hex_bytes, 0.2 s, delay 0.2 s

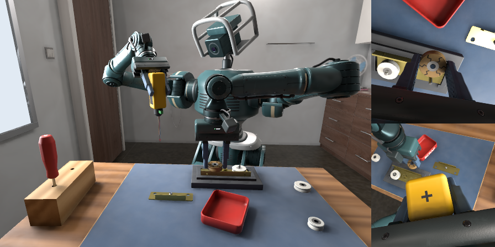R -80 74 642, 34 71 -61, -88 1 -47, 42. L 79 261 531, 0 100 0, -100 0 2, 40. Base. Camera 1147, 0 27 96, 100 1 0

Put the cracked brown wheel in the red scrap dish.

800800800800800800BD695879280280381E9DEB9B800800800
